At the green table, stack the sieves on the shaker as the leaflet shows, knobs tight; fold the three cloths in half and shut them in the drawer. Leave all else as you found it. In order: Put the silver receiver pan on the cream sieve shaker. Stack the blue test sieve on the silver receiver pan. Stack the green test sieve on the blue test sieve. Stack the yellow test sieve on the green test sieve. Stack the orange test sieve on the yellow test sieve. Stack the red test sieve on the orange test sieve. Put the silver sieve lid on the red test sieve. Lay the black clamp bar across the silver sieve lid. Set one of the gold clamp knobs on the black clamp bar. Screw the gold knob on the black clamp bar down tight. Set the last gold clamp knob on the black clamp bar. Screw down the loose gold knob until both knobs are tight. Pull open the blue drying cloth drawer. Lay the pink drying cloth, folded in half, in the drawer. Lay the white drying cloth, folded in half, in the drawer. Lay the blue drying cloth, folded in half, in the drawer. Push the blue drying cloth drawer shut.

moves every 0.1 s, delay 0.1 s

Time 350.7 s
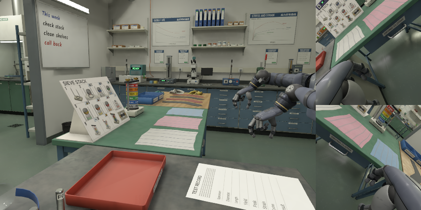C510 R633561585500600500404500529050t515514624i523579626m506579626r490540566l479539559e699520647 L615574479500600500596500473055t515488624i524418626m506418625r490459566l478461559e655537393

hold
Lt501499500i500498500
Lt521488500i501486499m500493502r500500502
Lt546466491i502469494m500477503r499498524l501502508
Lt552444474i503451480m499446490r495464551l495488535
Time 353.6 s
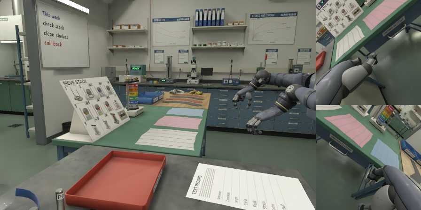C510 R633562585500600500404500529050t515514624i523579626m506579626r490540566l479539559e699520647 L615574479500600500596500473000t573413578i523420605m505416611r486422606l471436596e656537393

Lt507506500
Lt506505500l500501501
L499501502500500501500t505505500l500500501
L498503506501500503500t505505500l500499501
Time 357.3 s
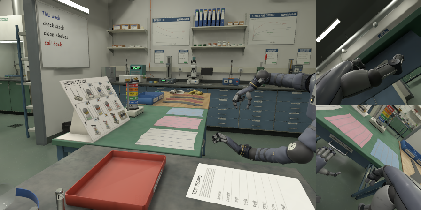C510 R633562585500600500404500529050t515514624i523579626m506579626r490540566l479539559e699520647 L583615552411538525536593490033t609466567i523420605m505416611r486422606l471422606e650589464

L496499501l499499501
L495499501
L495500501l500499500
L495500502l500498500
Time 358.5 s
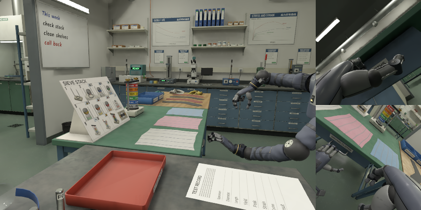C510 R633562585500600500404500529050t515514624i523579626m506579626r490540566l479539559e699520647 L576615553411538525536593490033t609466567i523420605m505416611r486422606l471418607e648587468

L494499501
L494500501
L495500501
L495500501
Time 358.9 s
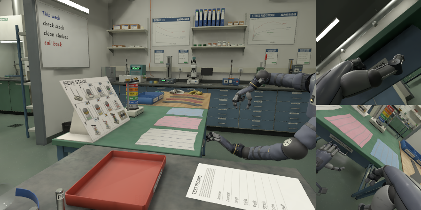C510 R633562585500600500404500529050t515514624i523579626m506579626r490540566l479539559e699520647 L574615554411538525536593490033t609466567i523420605m505416611r486422606l471417607e647586469

L495500501
L495499502
L495499502
L495500501
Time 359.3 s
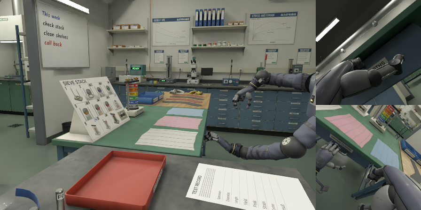C510 R633562585500600500404500529050t515514624i523579626m506579626r490540566l479539559e699520647 L572614555411538525536593490033t609466567i523420605m505416611r486422606l471417607e647586471

L494500501
L494500501
L495500501
L495499502
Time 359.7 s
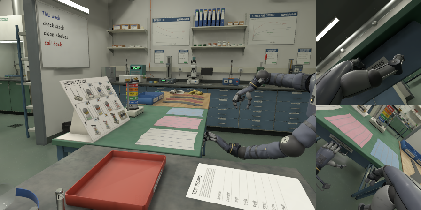C510 R633562585500600500404500529050t515514624i523579626m506579626r490540566l479539559e699520647 L569615555411538525536593490033t609466567i523420605m505416611r486422606l471417607e646585473

L495499502
L495500501
L495500501
L495500501
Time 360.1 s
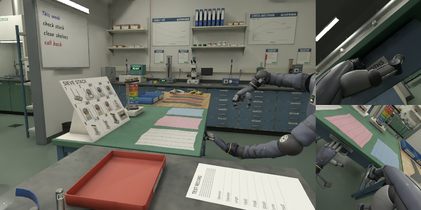C510 R633562585500600500404500529050t515514624i523579626m506579626r490540566l479539559e699520647 L567614556411538525536593490033t609466567i523420605m505416611r486422606l471417607e646584474

L495500502
L494501502
L496502501
L498504500
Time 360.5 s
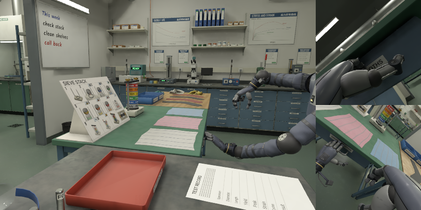C510 R633562585500600500404500529050t515514624i523579626m506579626r490540566l479539559e699520647 L564615557411538525536593490033t609466567i523420605m505416611r486422606l471417607e645583477

L499505500
L499506500
L500506500
L501506500
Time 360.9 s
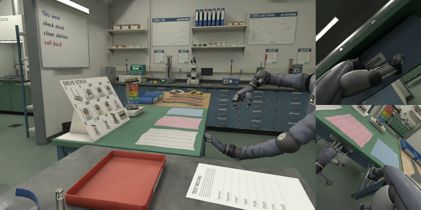C510 R633562585500600500404500529050t515514624i523579626m506579626r490540566l479539559e699520647 L564617557411538525536593490033t609466567i523420605m505416611r486422606l471417607e646583479

L500505500
L500505500
L500505500
L500506500
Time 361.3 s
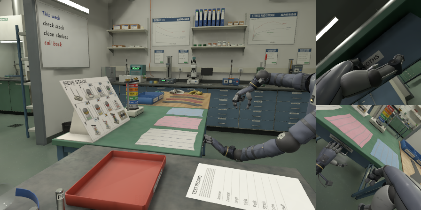C510 R633562585500600500404500529050t515514624i523579626m506579626r490540566l479539559e699520647 L564620557411538525536593490033t609466567i523420605m505416611r486422606l471417607e647583481

L500506500
L500505500
L500505500l499500501
L500506500l499502501
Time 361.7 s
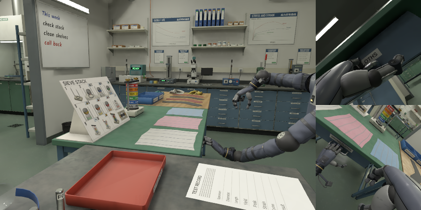C510 R633562585500600500404500529050t515514624i523579626m506579626r490540566l479539559e699520647 L564622557411538525536593490033t609466567i523420605m505416611r486422606l471415606e648583483

R500500500 L500506499501499500500l499502501
L500506499l499502501
Ll499502501
L500500499l500502501
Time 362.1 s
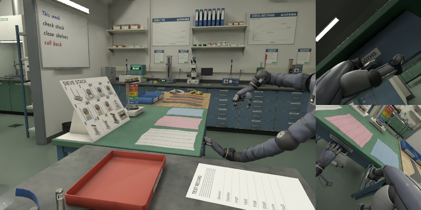C510 R633562585500600500404500529050t515514624i523579626m506579626r490540566l479539559e699520647 L564623557410537524535593490033t609466567i523420605m505416611r486422606l469410606e649583486

Ll500502501
Ll501502501
L500501500500500500500
hold
Ll500502501
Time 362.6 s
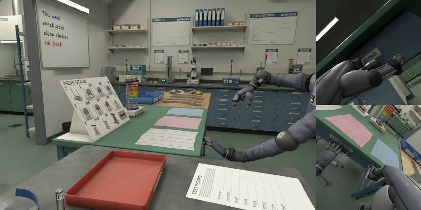C510 R633562585500600500404500529050t515514624i523579626m506579626r490540566l479539559e699520647 L564622557410537524536593490033t609466567i523420605m505416611r486422606l470409606e648583485

L501501499
L502501499
L503501498l499502501
L505501498
L506501498501500500500
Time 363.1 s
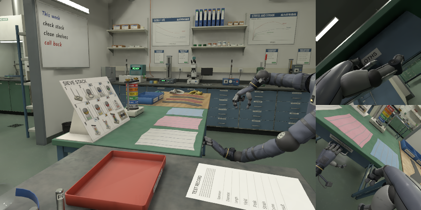C510 R633562585500600500404500529050t515514624i523579626m506579626r490540566l479539559e699520647 L564622557410537524536593490033t609466567i523420605m505416611r486422606l470408607e648584484

L506501498l499502501
L508501498
L509501497l500502501
L511501497
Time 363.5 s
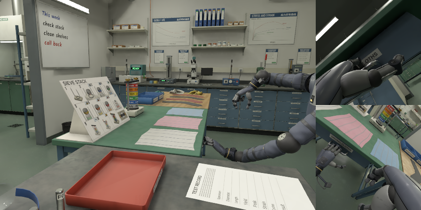C510 R633562585501600500404501529050t515514624i523579626m506579626r490540566l479539559e699520647 L566622556411538524537592490034t609466567i523418606m505416611r486421607l469407606e648584481

L512501497l501502501
L513501497
L512501497l501502501
L512501497l500502501
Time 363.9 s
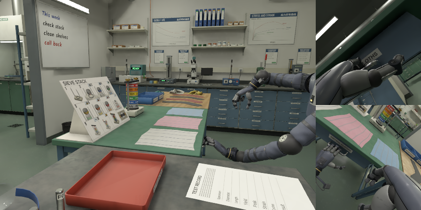C510 R633562585501600500404501529050t515514624i523579626m506579626r490540566l479539559e699520647 L568622556411539524537592489035t609466567i524418607m505416611r486420607l470405606e648585479

L512501497i500502499l500502501
L513501496r500501499l499502501
L513501496l499501501
L512501497l498501501
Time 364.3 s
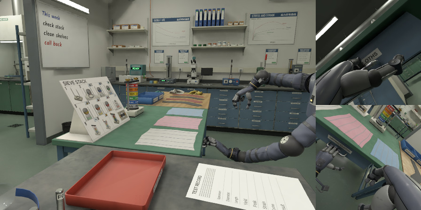C510 R633562585501600500404501529050t515514624i523579626m506579626r490540566l479539559e699520647 L570622555411539524538592489035t609466567i524417607m505416611r486420607l469404606e649586476

L512500497l498500500
L512501496i500502499l498495498
L512501496r500501499
L512501497l499498499
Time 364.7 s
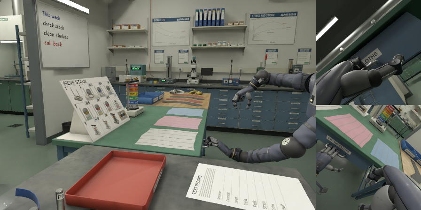C510 R633562585501600500404501529050t515514624i523579626m506579626r490540566l479539559e699520647 L572622554411539524537592489035t609466567i524417607m505416611r486419607l468400604e650587474

L511500497l500498499
Li499503499l501498499
Li499502499r500503499l501498499
Lr500502500
